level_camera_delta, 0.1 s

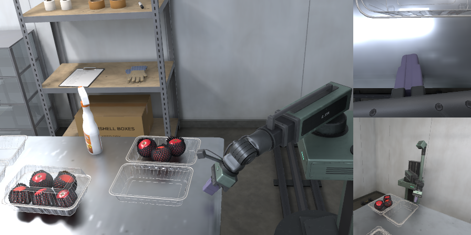R 44 874 1026, -61 79 1, 2 0 100, 0. Base. Camera 913, -4 50 87, 100 7 0

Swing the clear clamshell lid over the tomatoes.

R500506500500500501501
